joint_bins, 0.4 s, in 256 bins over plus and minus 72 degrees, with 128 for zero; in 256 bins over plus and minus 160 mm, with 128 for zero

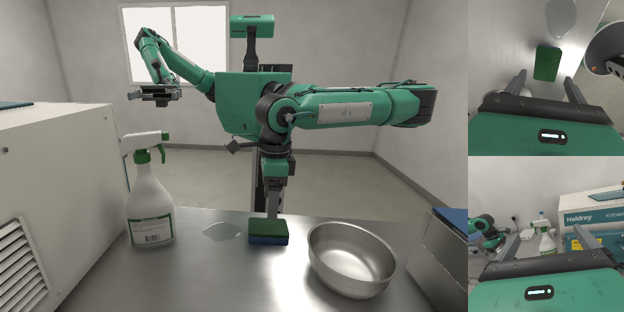R joints 126 13 -122 114 -17 -41 -37, 577 163 315, 58 82 0, 82 -58 -1, 110. L joints -29 95 30 110 94 -90 -19, 460 527 99, 0 1 -100, -67 -74 -1, 78. Torso joints 626. Camera 806 821 388, -58 -73 -36, -78 62 1

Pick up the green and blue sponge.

128 128 128 128 128 128 128 254 120 129 120 128 123 143 129 181 128
